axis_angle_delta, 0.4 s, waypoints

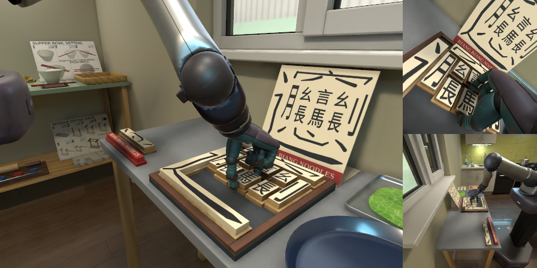R 478 -193 34, 0 0 -100, 100 1 0, 36, tips 15 12 124, 15 80 126, 7 45 64, -10 43 56, -22 42 50. Base. Camera 146 -486 288, 56 75 -35, 80 -60 -1

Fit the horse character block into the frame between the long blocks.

position: -0.1 1.1 2.7; rotation: 0.00 0.01 1.00 4.8; gripper: 2.8; thumb: 0.0 0.6 0.0; index: 0.0 -0.4 0.0; middle: 0.0 -0.1 1.1; ring: 0.0 -0.3 1.1; little: 0.1 -0.3 0.9
